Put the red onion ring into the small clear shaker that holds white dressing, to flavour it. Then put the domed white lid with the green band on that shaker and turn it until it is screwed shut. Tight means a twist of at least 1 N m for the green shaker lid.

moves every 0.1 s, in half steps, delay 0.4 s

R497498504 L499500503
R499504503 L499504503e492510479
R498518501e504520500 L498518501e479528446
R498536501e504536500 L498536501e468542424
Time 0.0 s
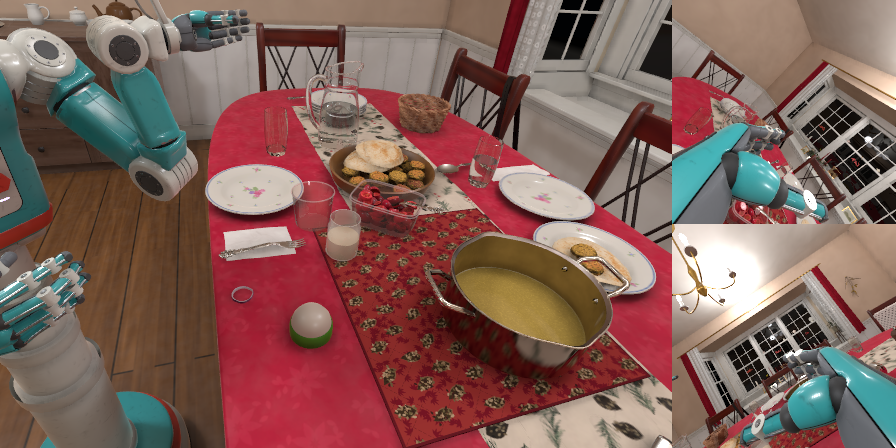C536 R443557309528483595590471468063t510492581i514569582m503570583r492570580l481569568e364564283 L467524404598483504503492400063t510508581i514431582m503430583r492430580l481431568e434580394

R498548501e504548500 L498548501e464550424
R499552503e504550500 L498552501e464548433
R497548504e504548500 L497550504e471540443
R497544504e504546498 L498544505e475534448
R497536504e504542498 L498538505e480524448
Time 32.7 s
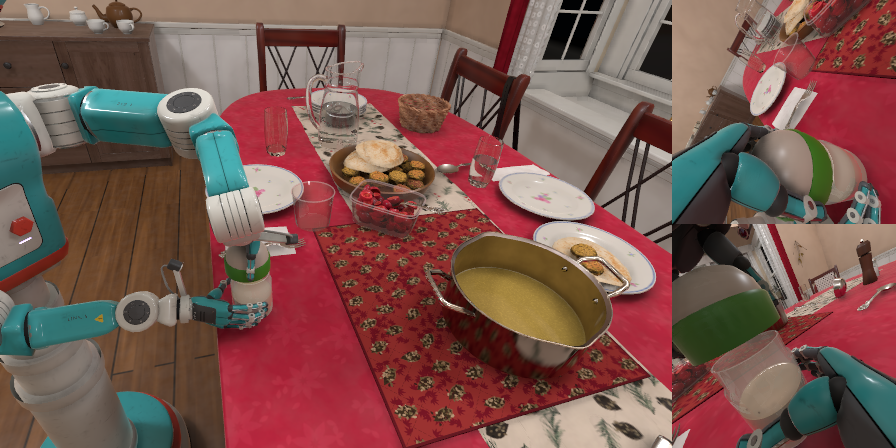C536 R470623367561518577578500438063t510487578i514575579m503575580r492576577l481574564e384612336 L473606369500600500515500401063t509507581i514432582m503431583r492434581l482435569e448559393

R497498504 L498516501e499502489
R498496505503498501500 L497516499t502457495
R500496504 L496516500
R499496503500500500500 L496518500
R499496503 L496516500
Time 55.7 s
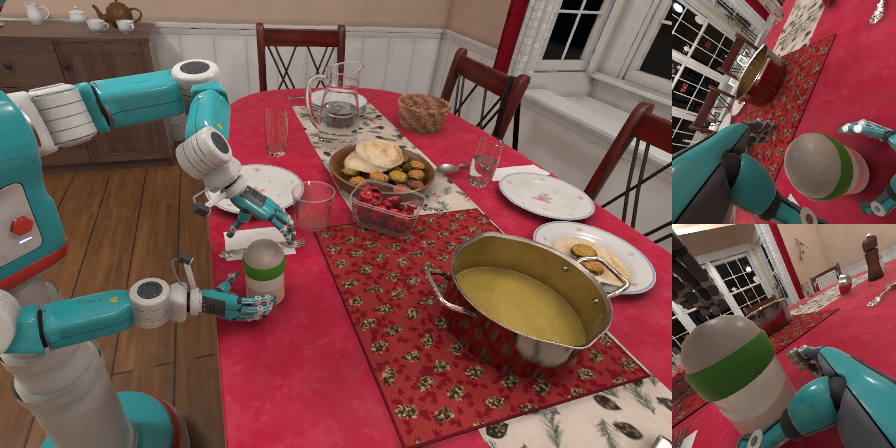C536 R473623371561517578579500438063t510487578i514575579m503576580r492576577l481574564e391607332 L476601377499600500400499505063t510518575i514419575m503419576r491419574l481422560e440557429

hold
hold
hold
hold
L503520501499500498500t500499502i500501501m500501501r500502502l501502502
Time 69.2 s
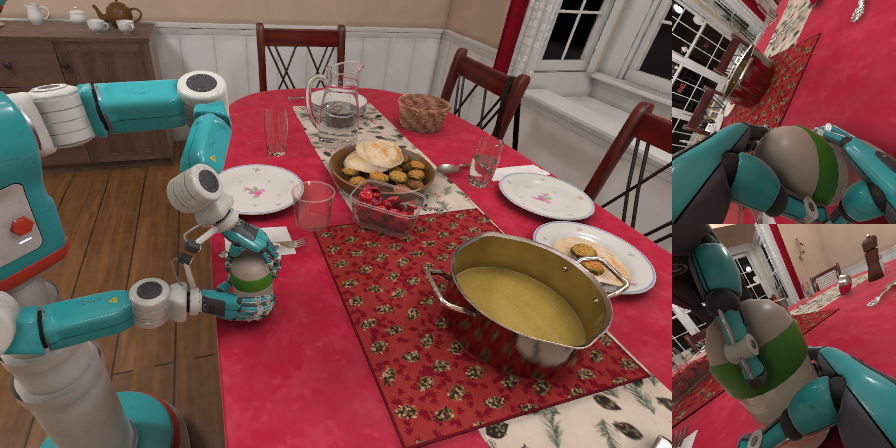C536 R473623371561517578579500438063t510487578i514574579m503576580r492576577l481574564e391607332 L473612370500600500400500505063t509509581i514432582m502434583r491437581l481437570e445561421

hold
Ri500501500
hold
hold
hold
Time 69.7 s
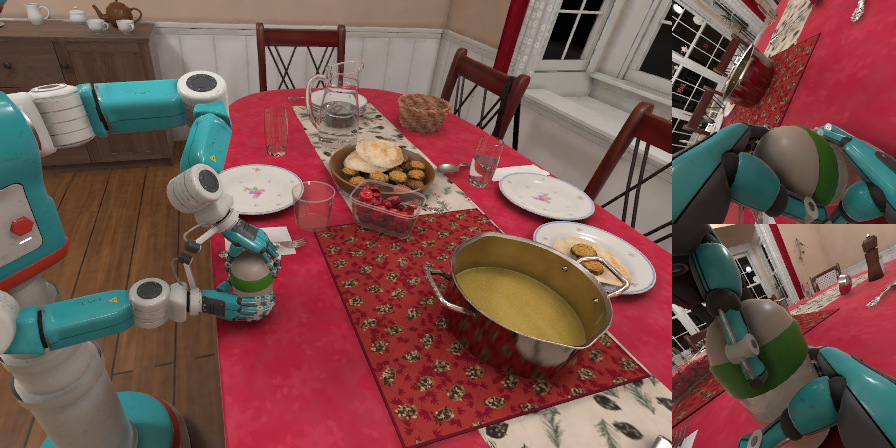C536 R473623371561517578579500438063t510487578i514574579m503576580r492576577l481574564e391607332 L473612370500600500400500505063t510509581i514432582m502434583r491437581l481437570e445561421

Ri500499500
Ri500498501
hold
hold
hold
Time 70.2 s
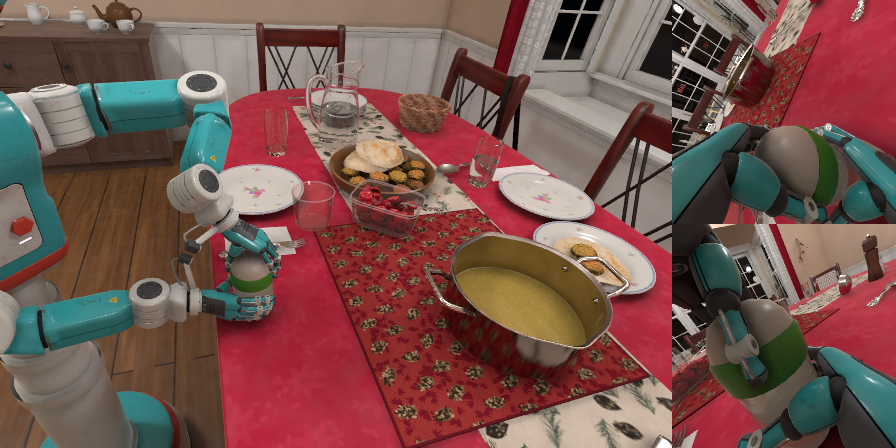C536 R473623371561517578579500438063t510487578i514576579m503576580r492576577l481574564e391607332 L473612370500600500400500505063t510509581i514432582m502434583r491437581l481437570e445561421

hold
hold
hold
hold
hold
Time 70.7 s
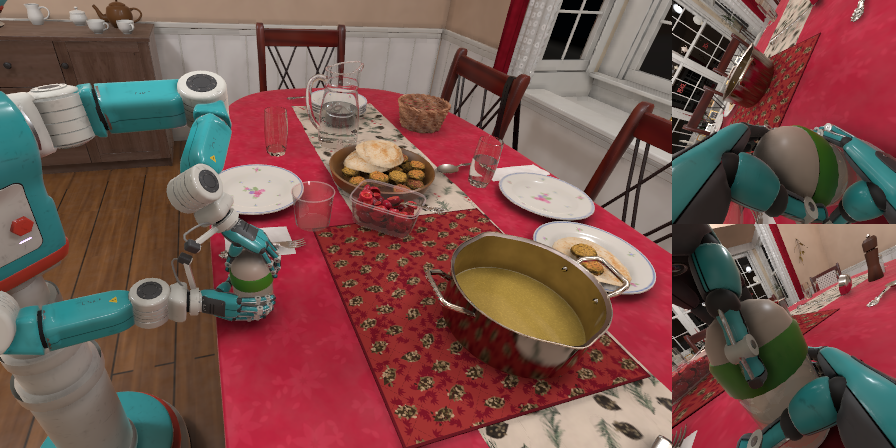C536 R473623371561517578579500438063t510487578i514575579m503576580r492576577l481574564e391607332 L473612370500600500400500505063t510509581i514432582m502434583r491437581l481437570e445561421

hold
hold
hold
hold
hold
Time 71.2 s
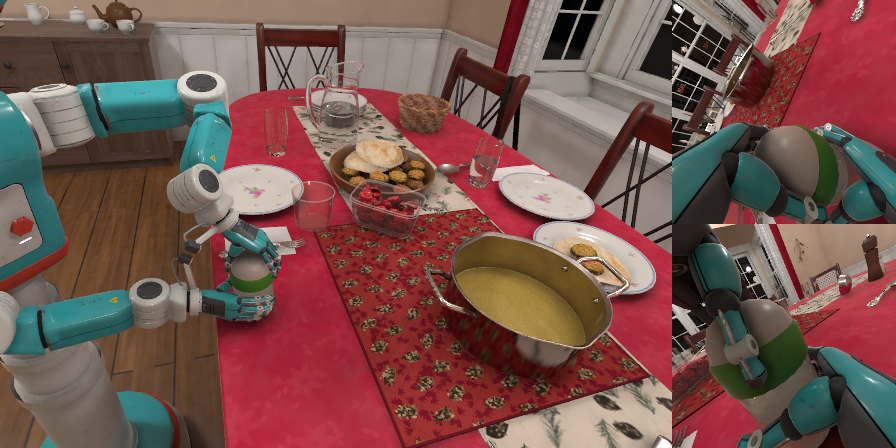C536 R473623371561517578579500438063t510487578i514575579m503576580r492576577l481574564e391607332 L473612370500600500400500505063t510509581i514432582m502434583r491437581l481437570e445561421

hold
hold
Ri501499500
hold
hold
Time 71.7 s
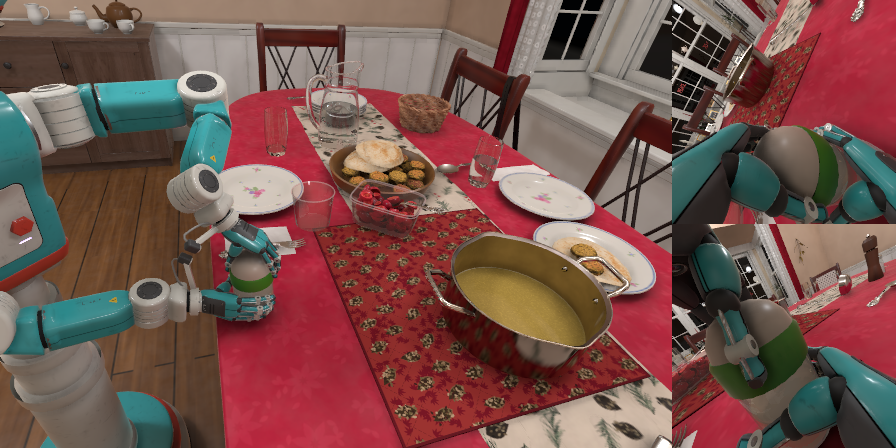C536 R473623371561517578579500438063t510487578i514575579m503576580r492576577l481574564e391607332 L473612370500600500400500505063t510509581i514432582m502434583r491437581l481437570e445561421

hold
hold
hold
Ri499500500
hold
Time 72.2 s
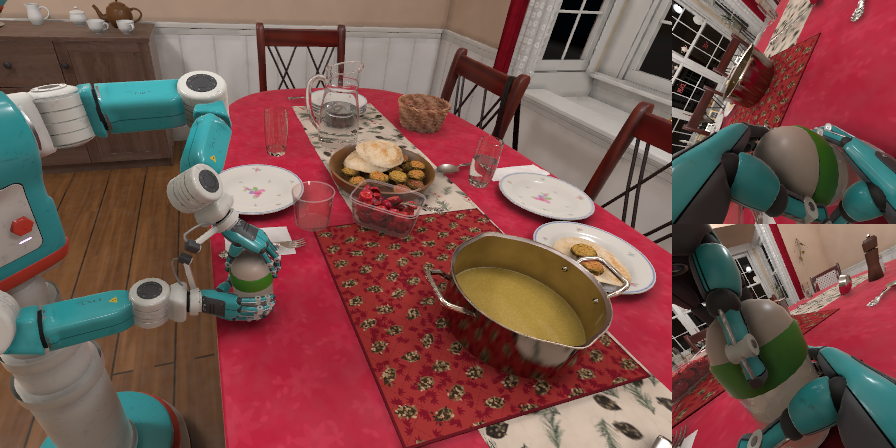C536 R473623371561517578579500438063t510487578i515574579m503576580r492576577l481574564e391607332 L473612370500600500400500505063t510509581i514432582m502434583r491437581l481437570e445561421

hold
hold
hold
hold
hold
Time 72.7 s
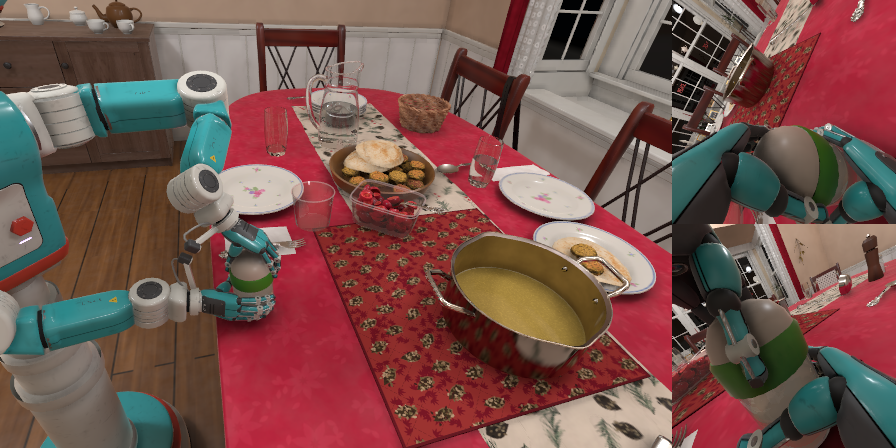C536 R473623371561517578579500438063t510487578i514575579m503576580r492576577l481574564e391607332 L473612370500600500400500505063t510508581i514432582m502434583r491437581l481437570e445561421

hold
hold
R496496502t500503502i500502500m500495503r500495503l500495503
R497494504t500504503
Rt500503502m500495502r500495502l501496503
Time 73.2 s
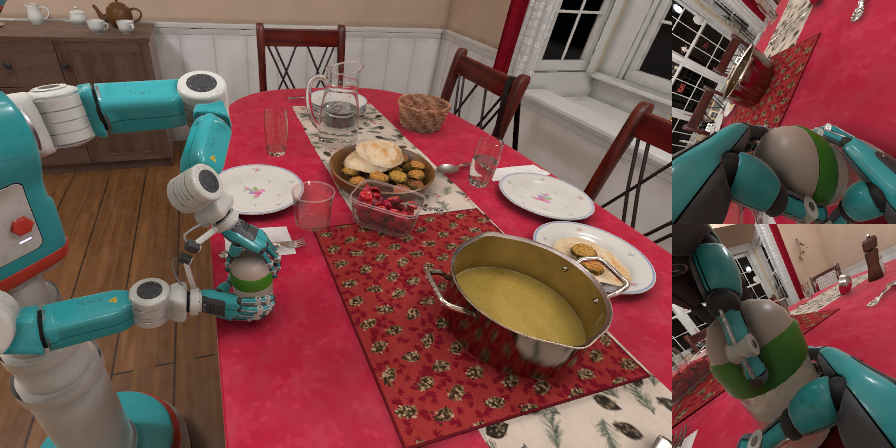C536 R473623371561517578579500438063t510487578i514575579m503576580r492576577l481574564e391607332 L473612370500600500400500505063t510508581i514432582m502434583r491437581l481437570e445561421

Rt500505502i501498500m500494501r500495501l501497502
Rt500501500m500495500r500495500
Rt500502500i501495502m500501500r500498501l500502499
Rt501519503i500488505m500496501r500496501l500502499
Rt502537500i499479505m500490501r500493502l500499500
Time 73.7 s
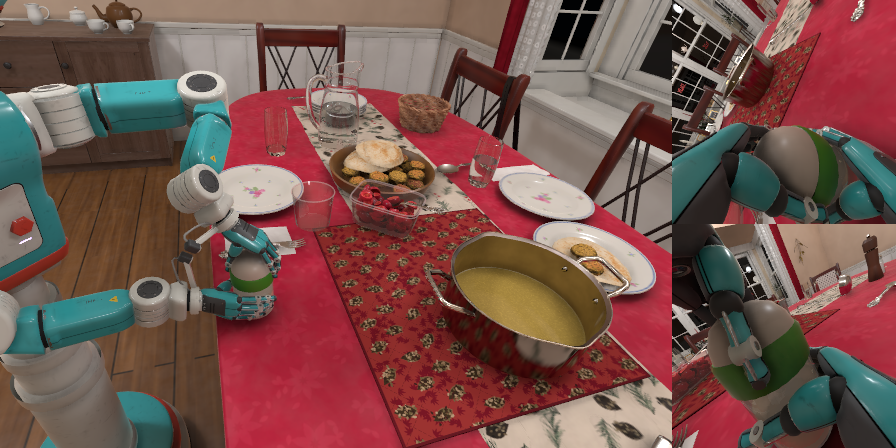C536 R473623372561517578579500438063t510490580i513579577m503571582r492571580l481569567e391607332 L473612370500600500400500505063t509509581i514432582m502434583r491437581l481437570e445561421

Rt503547492i499473503m500485500r500491502l500496503
Ri500474503r501490502 Lt500459496i498529501
Ri500477503m500485500l500499501
Rl500497501 L496504497502506499500
R499498503l501496502 L497504499502538499500
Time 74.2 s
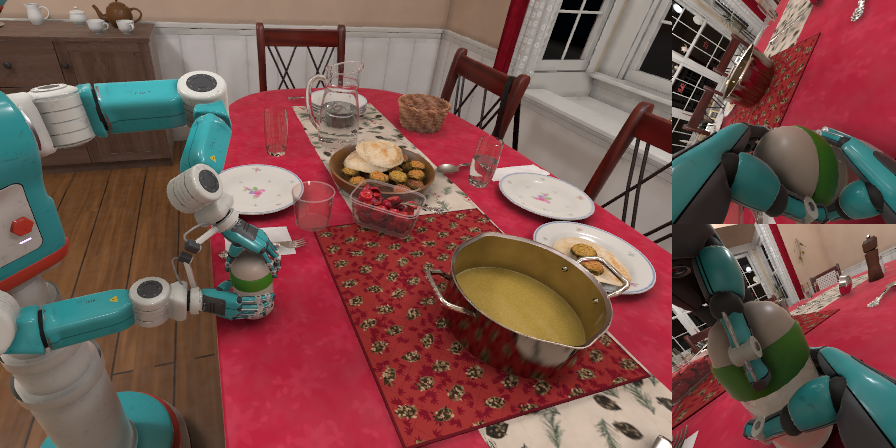C536 R473623372561517578579500438063t510497582i514572580m503569583r491570580l481570566e391607332 L473612370500600500400500505063t510508581i514432582m502434583r491437581l481437570e445561421

R500500504 L496504500500574500500
Rt502543492l501500500 L494504501500596500500
R499500507 L493504499500596500500t491459496m505518499e484496527
L494504496499566498500t484459495i506531502r504506500
Rt501544490i500475503m500486500r500492502l499499500 Lt479459496r504499500
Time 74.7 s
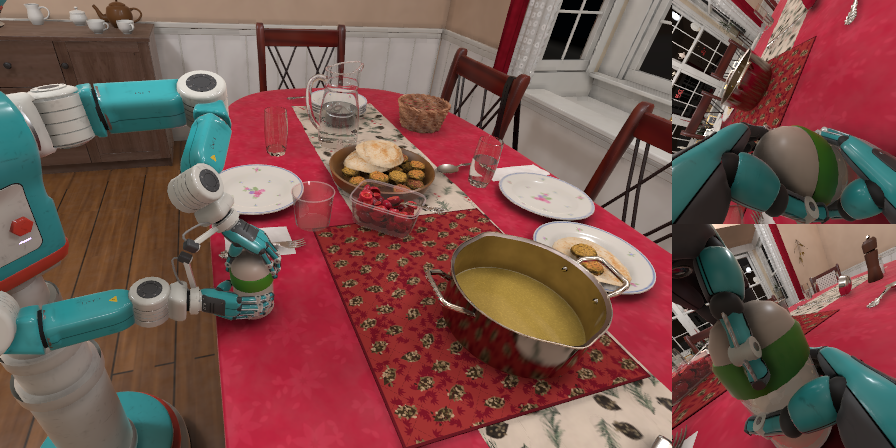C536 R473623371561517577579500438061t510498582i513570580m502568583r492569580l481568567e391607332 L473612370500600500401500515063t513508581i512432582m501434583r490437581l481437570e444561423

hold
Lt476459496i507531502m508516499r504498500
Rt500542491m499484501r500493502 Lt476458495m508516498r504501500
Lt475458495i508532502r504503500
Rt499529497i500483504m500489501r500495501l500500501 L488506494t486466499i506524503m505512499r501502500
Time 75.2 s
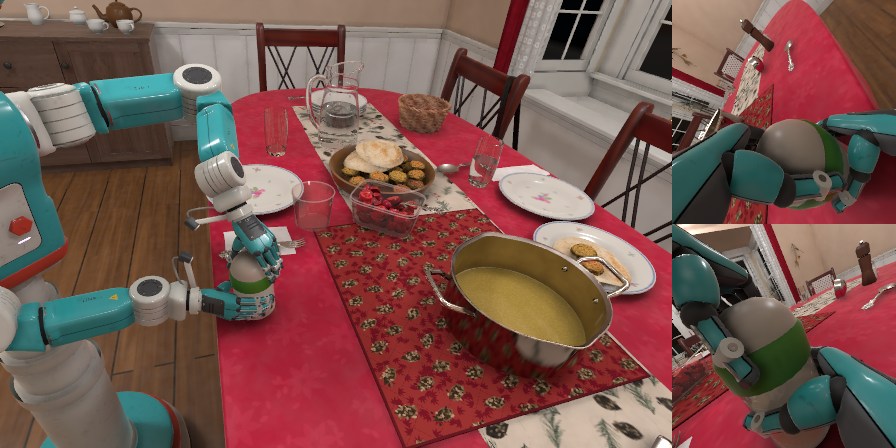C536 R473623371564517575576499435061t513500582i514572579m503570582r492570580l482569567e391607334 L474612370501600500424501565060t534504579i507432581m497437583r491441581l481437570e440560429

Rt500507501i500496502m500497501r500498500 Lt496494502i502505502m502503500r500501500
Rt500499500i500501499m500501499r500501499l500501499 Lt500502500i499499499m500499500r500498500l500499499
Rt500497500i500502498m500503498r500503498l500502498 Lt499504500i500497498m500496500r501496500l500497499
Rt499496500i500505497m500506496r500506497l500505496 Lt498506499i500495496m501492498r501490500l500494497
Rt499488494i500511493m499508495r500506496l499507494 Lt487514495i504485490m503486494r500479492l500489493
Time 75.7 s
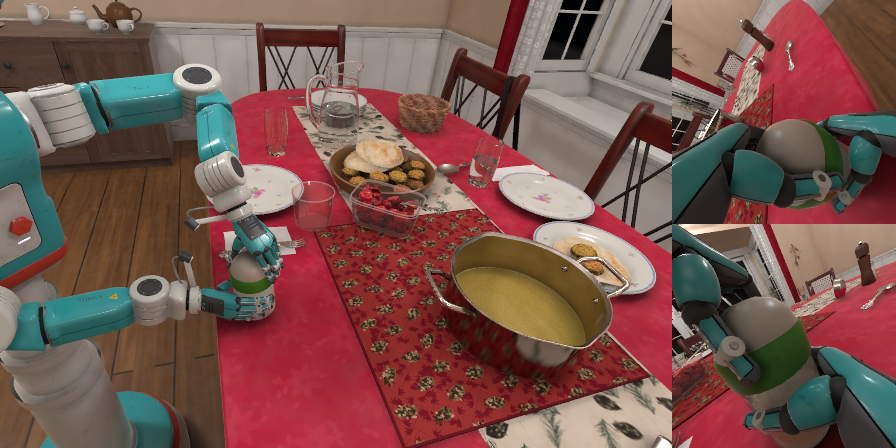C536 R473623371564517575576499435062t513500583i514573579m503571582r492572580l481570566e391608334 L474612370501600500424501564060t534504579i507431581m498437583r491440581l481437570e440560429

Rt498487492i500512492m499504498r499504498l499507493 Lt484513496i505489494m504488493r501480490l501490493
Rt497490494i500506496l499504496 L496498500500502500500t482507498i505497499m503493495r501489494
Rt498498499i500498502l500499501 Li503503503m503498499r502498498
Ri500493505 Lt492499500i502503502r501502501l499497497
Ri500492506l500498502 Lt496500500
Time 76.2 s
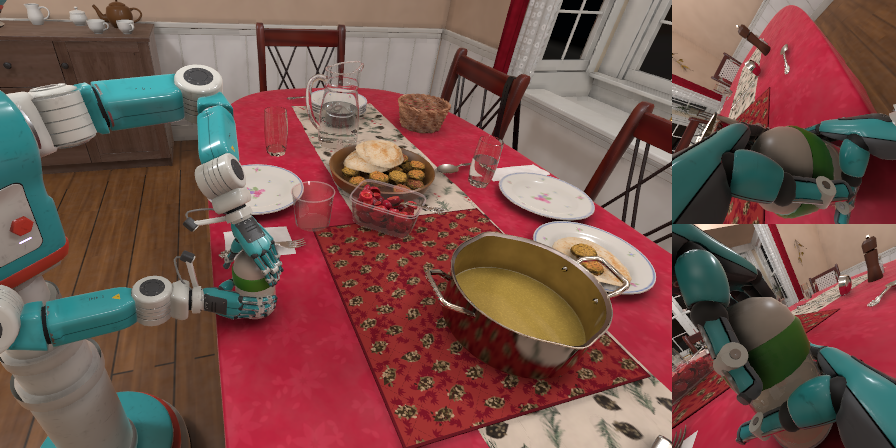C536 R474623373561518577578500438063t513490581i514581574m503577578r493577576l482576562e391607334 L473613370501600500426500567063t531512577i507423576m498426581r490429580l481430567e440560429

Rl500499501 Lt497500500i501500500
hold
Ri500498501
hold
Ri500499501 Le500516500
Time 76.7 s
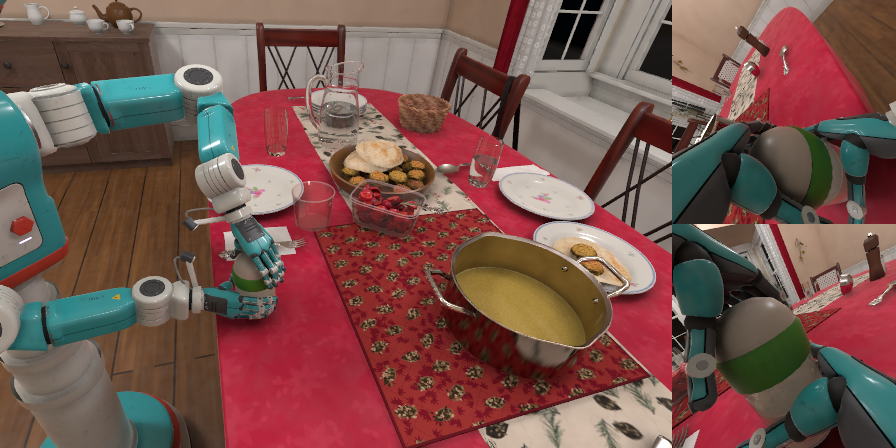C536 R473623373561517578579500438063t510483577i514581575m503578578r492579575l481577561e391607334 L473613370500600500427500568063t511519575i513420575m502419577r492419574l481423562e440560430

Le497530504
Le497534504
R497496499 Le496532502
Le496530502
Le496532500
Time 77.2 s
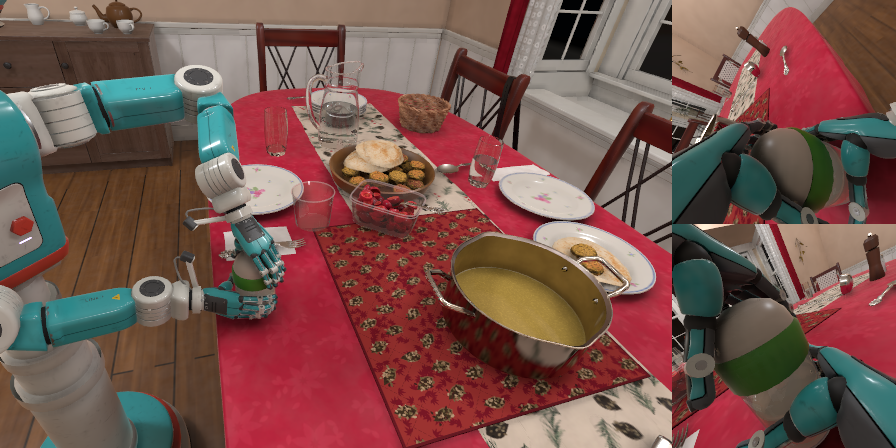C536 R473623373561517578579500438063t510483577i514578577m503578578r492579575l481577562e391607334 L473613370500600500427500568063t510519575i514420575m503419577r492419574l481423561e440561430

Le496534497
Le495536498
Le496534495
Le493536494
Le492538493
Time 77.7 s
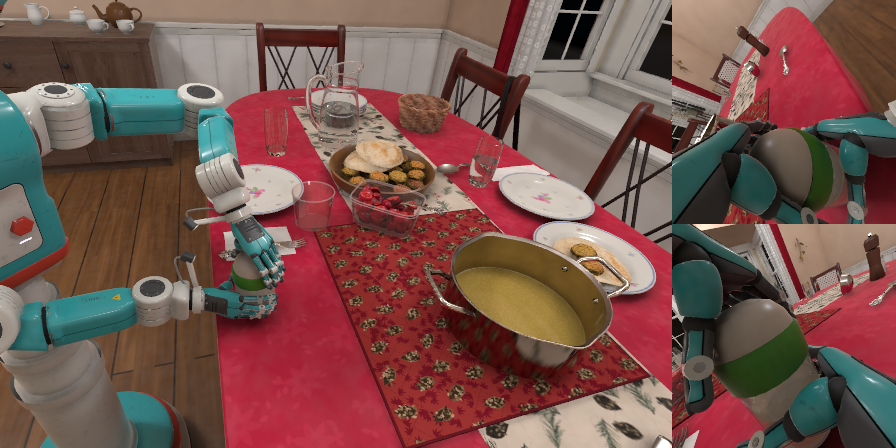C536 R474623372561517578579500438063t510483577i514578577m503578578r492579575l481577562e392607334 L473613370500600500427500568063t510519575i514420575m503419577r492419574l481423561e439570431

Le491542491
Le491544486
Ri500500499 Le490548483
R494496496 L497494499e489544481
R488492488499500498500 L497482499e497522484
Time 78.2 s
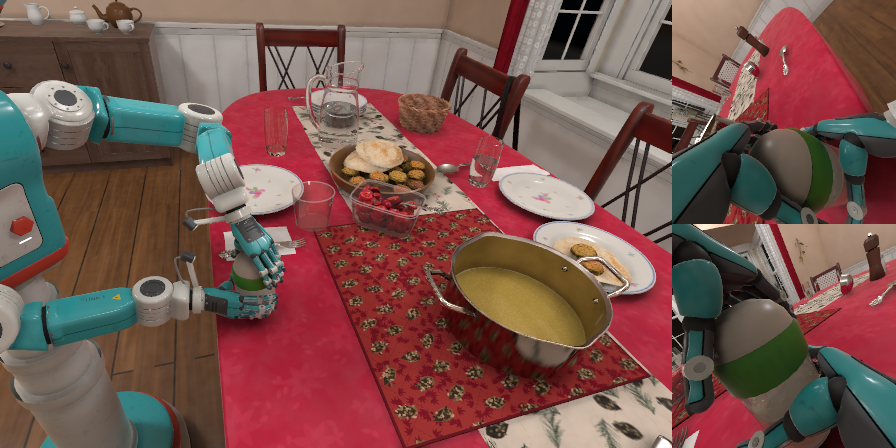C536 R474623373561517578579500438063t510483577i514578577m503578578r492579575l481577562e391607334 L473613370500600500427500568063t510519575i514420575m503419577r492419574l481423561e437579431

R480488476i500501500 L498464501497498499500
R466482461 L495442504492494502500
R455476446e467512430 L495434513480488505500
R445466435e459504418 L494454525461476512500
R442452430e457494414 L492480535447468514500
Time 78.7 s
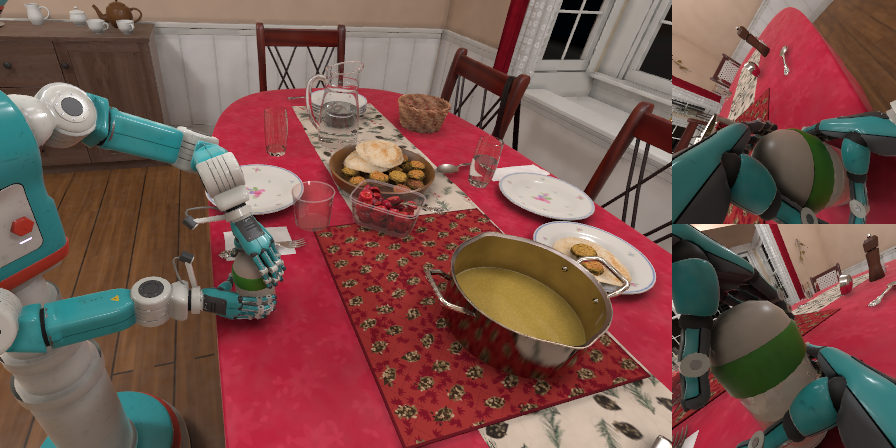C536 R473623372561517578579500438063t510483577i514578577m503578578r492579575l481577562e391607332 L473612370500600500427500568063t510519575i514420575m503419577r492419574l481423561e434588428

R448434436e466478414 L490494540442464517500
R455424446 L489498536440464518500e437506550
R463428455 L490504536440464518500e431544526
R472442465 L491510537440462518500
R483468479 L489514538442462517500
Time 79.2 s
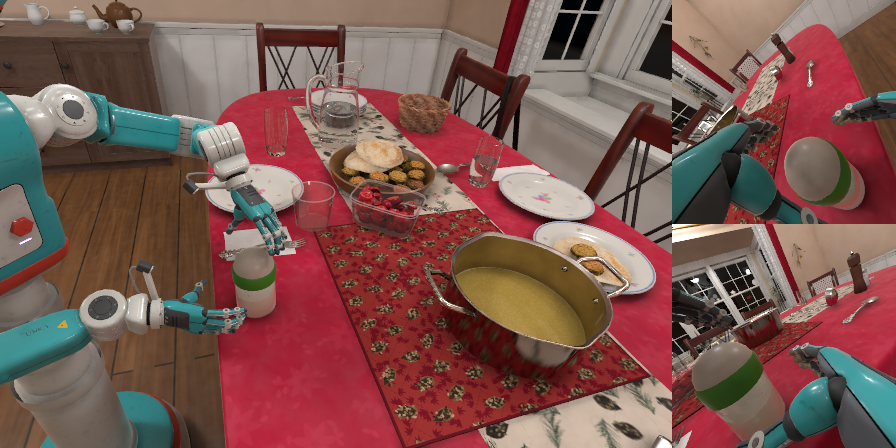C536 R462616357561517577579500438063t510483577i514578577m503578578r492579575l481577562e382609313 L472601374495596474417510554063t510519575i514420575m503419577r492419574l481423561e430583436

L489518536442462517500
L489522534442462517500
R498498501 L491524528443464516500
L491522522449468513500
L492518517461476512500
